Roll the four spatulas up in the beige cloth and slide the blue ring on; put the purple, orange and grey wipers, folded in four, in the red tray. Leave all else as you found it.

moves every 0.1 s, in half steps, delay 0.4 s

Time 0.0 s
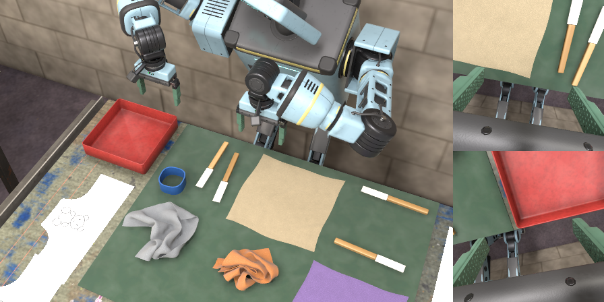C549 R443795559500600500410500543110e420731632 L518790514499600499410499544110e586764491

hold
L512494490500492500500e520484499
L533486471500478500500e547462500
L545480460500470500500e567452502
L548480457500468500500e570448508
L545480457501468499500e565450512
L544478459501468499500e558458514
L545478457500470500500e553476511
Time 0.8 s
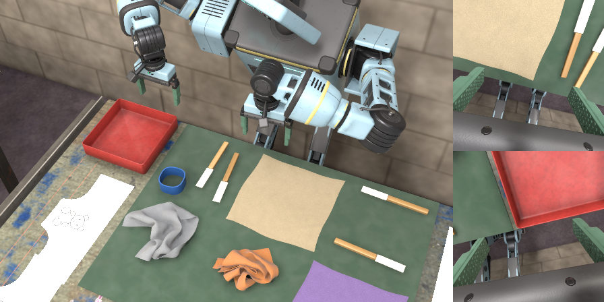C549 R443795559500600500410500543110e420731632 L521788511499600499407500536110e591760491

L545478457500470500500
L547480459501468499500
L545480457500468500500
L545484457499468499500
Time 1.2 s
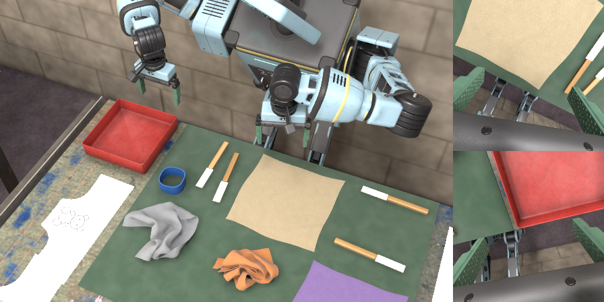C549 R443795559500600500410500543110e420731632 L533783501500600500400500510110e606749493

L544490459499470499500
L542496458500470500500
L541498459500470500500e534502507
L543498460500470497500e530498509
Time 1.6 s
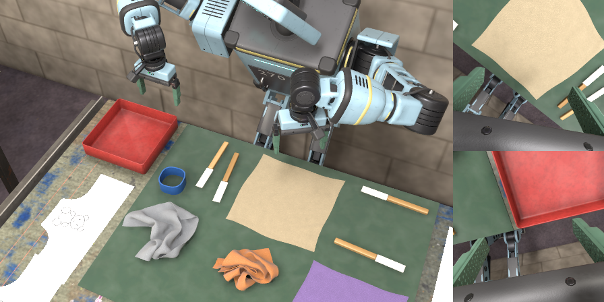C549 R443794559500600500410500543110e420731632 L543778491499600500401499485110e616749494

L541494459499472499500
L541496459500472500500
L541496459500470500500
L541498459499470499500
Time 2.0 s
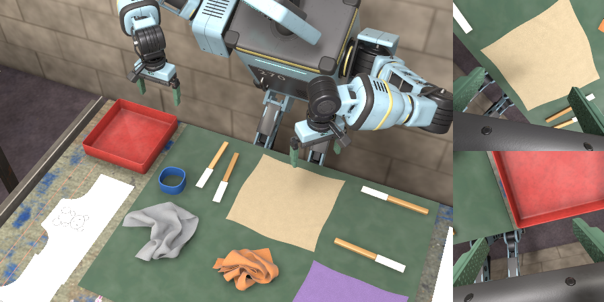C549 R443794559500600500410500543110e420731632 L553777482500600500407500462110e623749496

L543496460499470499500
L544496459500470500500
L541496459500470500500
L532498469500478500500
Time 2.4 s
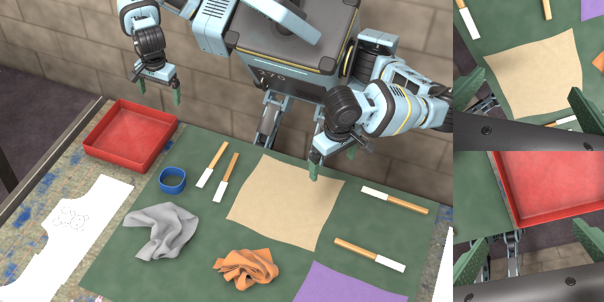C549 R443795559500600500410500543110e420731632 L562776473500600500418500442110e629750497

hold
L501500499499498499500
hold
L500500500500500500492
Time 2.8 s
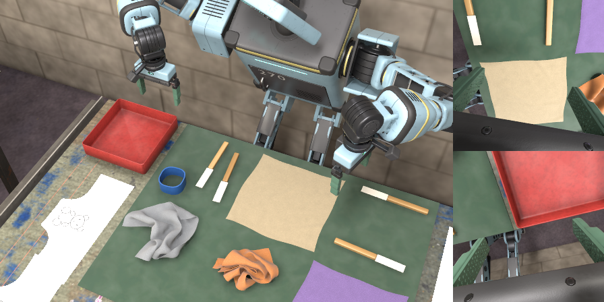C549 R443795559500600500410500543110e420731632 L570776465500600500432500427110e633752498

R518500487 L504516490500498500500e506500503
R543502466 L512540476500492500487
R558504453 L520556467500490500500
R563502450e527472430 L520562464500488500492
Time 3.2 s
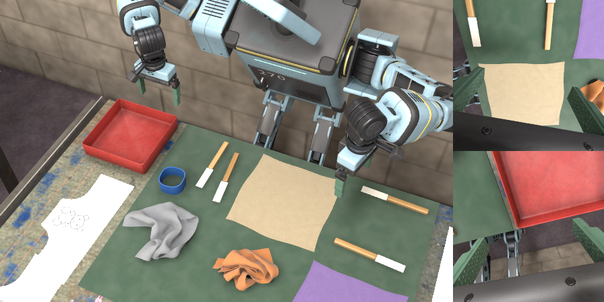C549 R443795559500600500410500543110e420731632 L572776463500600500435500424110e634752498

R563502450e517490429 L519558465500488500500
R561502453e509506426 L517556467500488500492
R561502453e506514426 L517558467500488500500
R561502453501500499500e509518426 L519558465499488501492
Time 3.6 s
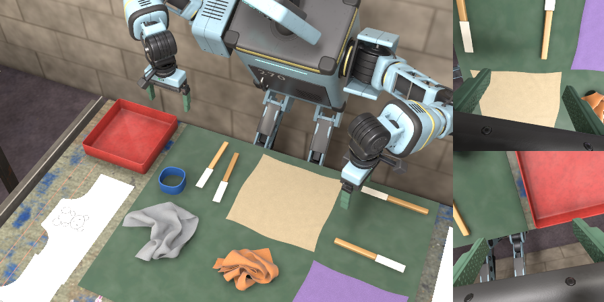C549 R452795551499600500410499543110e424726623 L575785458500600500439500420087e635754498

R558504456e512520432 L516554468499490501500
R552504459e511524436 L516550471499490499500
R544502465499500499500e495548438 L513542477499492499500
R525500479e489544459 L508524486500496500500
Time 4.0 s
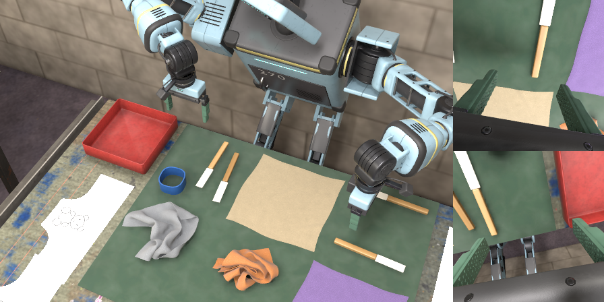C549 R466795540499600500410499543110e427725607 L579798450500600501447501415071e637760498

Re494518489
hold
R501500501
hold
